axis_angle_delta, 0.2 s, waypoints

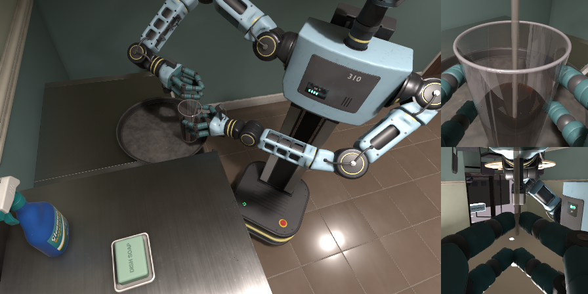R 295 -373 249, 3 99 -17, -100 3 0, 0, tips 19 -6 131, 19 10 131, -19 5 131, -19 -7 131. L 294 -391 115, 2 -98 -21, -100 -2 0, 71, tips 19 41 131, 19 -45 131, -19 -41 131, -19 38 131. Camera 850 -74 785, -58 -21 -79, -45 89 10

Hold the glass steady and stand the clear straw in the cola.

right position: -0.1 -0.1 -4.1; rotation: -0.99 0.01 -0.11 0.5; gripper: 0.0; thumb: 0.0 0.5 -0.2; index: 0.0 -0.9 -0.3; middle: 0.0 -0.7 -0.4; ring: 0.0 0.7 -0.3
left position: 0.1 0.1 -0.2; rotation: 0.93 0.24 0.27 0.3; gripper: 5.6; thumb: 0.0 -1.9 -0.2; index: 0.0 3.1 -0.4; middle: 0.0 3.1 -0.7; ring: 0.0 -3.0 -0.7
